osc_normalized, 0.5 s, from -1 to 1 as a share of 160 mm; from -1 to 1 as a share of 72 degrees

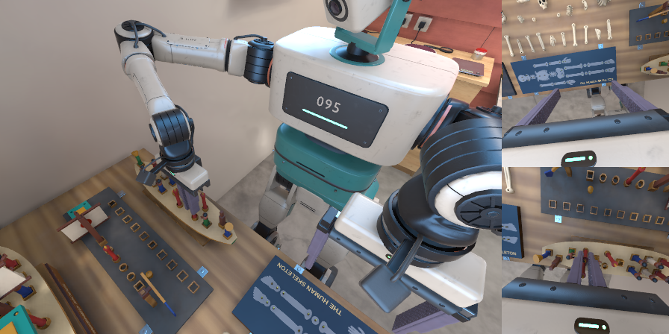R 372 -204 111, 1 1 -100, -1 -100 -1, 13. L 370 190 266, 0 0 -100, 0 -100 0, 128. Base. Camera 560 134 644, -55 -42 -72, -63 78 3

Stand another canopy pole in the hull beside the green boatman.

[0.000, 0.000, 0.000, 0.000, 0.000, 0.000, 0.65, 0.000, 0.000, 0.000, 0.000, 0.000, 0.000, -1.00, 0.000, 0.000, 0.000]
